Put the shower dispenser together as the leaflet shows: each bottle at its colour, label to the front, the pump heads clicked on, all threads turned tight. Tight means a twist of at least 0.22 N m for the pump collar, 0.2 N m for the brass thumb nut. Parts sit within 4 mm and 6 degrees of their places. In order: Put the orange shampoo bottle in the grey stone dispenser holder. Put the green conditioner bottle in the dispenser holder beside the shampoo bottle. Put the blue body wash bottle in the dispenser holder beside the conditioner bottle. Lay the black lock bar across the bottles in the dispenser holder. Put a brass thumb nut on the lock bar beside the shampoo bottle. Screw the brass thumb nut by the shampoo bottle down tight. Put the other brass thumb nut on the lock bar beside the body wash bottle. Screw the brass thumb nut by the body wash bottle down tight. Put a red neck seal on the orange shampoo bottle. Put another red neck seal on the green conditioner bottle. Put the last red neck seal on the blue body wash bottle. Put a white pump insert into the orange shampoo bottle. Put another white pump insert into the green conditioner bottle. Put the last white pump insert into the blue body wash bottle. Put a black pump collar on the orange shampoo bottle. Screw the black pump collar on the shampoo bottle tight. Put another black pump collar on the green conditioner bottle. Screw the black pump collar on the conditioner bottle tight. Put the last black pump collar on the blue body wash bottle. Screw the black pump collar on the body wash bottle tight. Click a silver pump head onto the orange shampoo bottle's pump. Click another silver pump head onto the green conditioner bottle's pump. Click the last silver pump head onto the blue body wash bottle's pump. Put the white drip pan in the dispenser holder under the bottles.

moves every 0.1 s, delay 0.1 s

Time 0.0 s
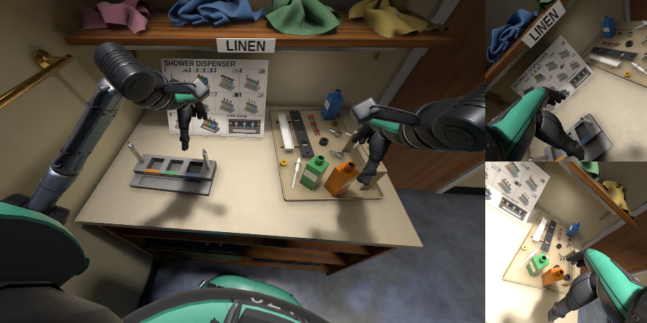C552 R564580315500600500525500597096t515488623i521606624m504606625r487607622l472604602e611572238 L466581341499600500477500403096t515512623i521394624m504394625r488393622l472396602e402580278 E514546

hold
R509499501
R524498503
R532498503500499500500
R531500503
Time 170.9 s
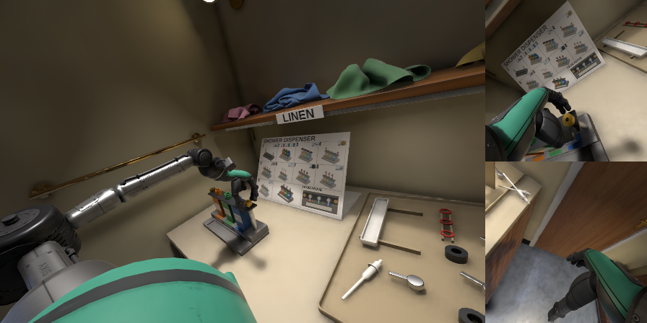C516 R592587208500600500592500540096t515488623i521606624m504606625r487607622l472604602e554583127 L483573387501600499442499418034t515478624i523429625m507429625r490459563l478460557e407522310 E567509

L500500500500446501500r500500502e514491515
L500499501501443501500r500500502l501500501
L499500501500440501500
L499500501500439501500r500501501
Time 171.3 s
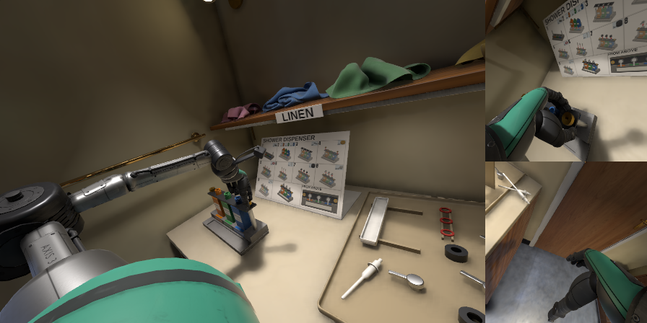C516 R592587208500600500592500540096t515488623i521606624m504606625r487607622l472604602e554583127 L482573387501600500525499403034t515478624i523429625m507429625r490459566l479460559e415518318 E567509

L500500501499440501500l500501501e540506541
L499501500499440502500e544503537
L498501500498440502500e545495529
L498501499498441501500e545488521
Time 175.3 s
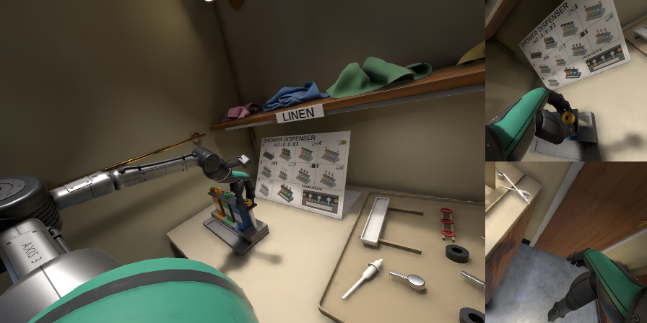C516 R592586208500600500592500540096t515488623i521606624m504606625r487607622l472604602e555583126 L482574387499600500440500420018t514470624i524436625m506438625r490457556l478458551e408520309 E567509

L503496498500552499500
L503496498499556499500
L502496498499559499500
L502495498499559499500
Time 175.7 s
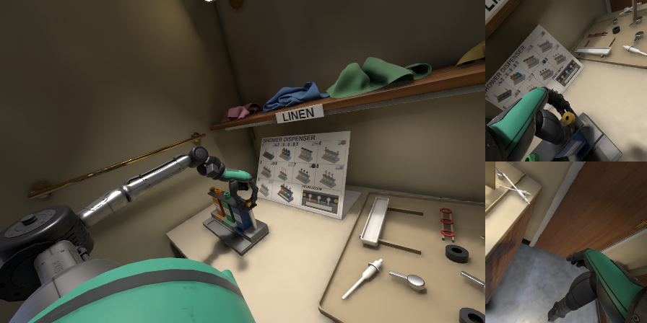C516 R592587208500600500592500540096t515488623i521606624m504606625r487607622l472604602e554583126 L482574388499600501402499481018t514471624i524437625m506438625r490457556l478458551e411535320 E567509

L502495497499559499500
L501496497499559500500t502486496i499505499m499505498
L501495497499546500500t500494498i500502499m500502499
L500495497499525500500t499500500i500500499m500499500
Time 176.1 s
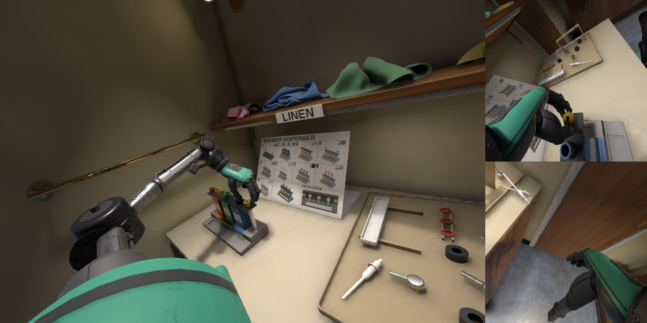C516 R592587208500600500592500540096t515488623i521606624m504606625r487607622l472604602e554583126 L482574387500600501418499558018t516471624i524436625m506439625r490457556l478458551e426539334 E567509

L500495497499493500500t499501500i500499500m501498500
L499496498498464501500t499501500i500498500m500497500
L499498498498446500500t500501499i500497500m500497500e460493468
L499499498498440500500t501502499i500496500m500496500
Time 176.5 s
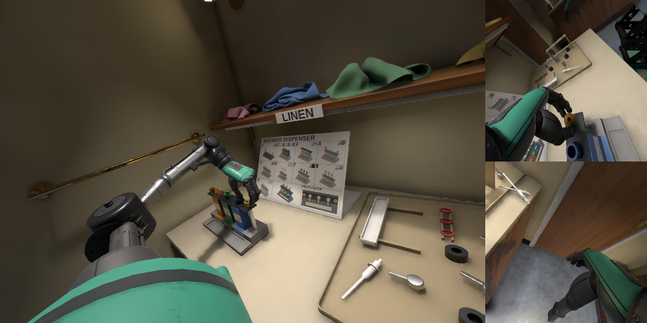C516 R592587208500600500592500540096t515488623i521606624m504606625r487607622l472604602e554583127 L482573387500600501409499541024t514474625i524435625m507437625r490457556l478458551e419537328 E567509

L500499498499439499500t501504500i500495501m500493501r500501504l501502502
L500499499499439500500r500501503l501502505
L500500499499442499500t500502500r500502506l500501504
L500500499499445499500i500499500m500498500r500501504l500501502
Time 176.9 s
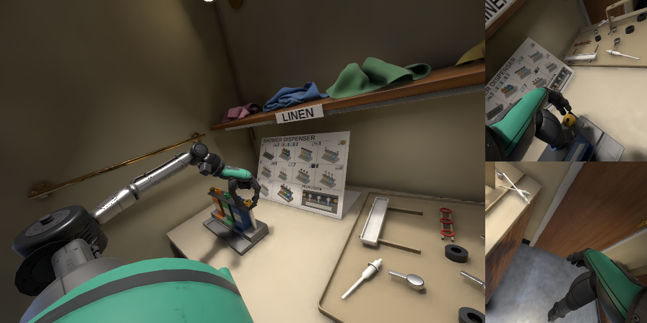C516 R592587208500600500592500540096t515488623i521606624m504606625r487607622l472604602e554583127 L482573387499600500413499452033t515478624i524429626m506430626r490459560l479460555e407528314 E567509

L500500499499448499500l500500502e503455479
L500500500500450500500r500500502
L500501500500451500500r500500502e517464497
L500501500500449501500r500500502l500500502
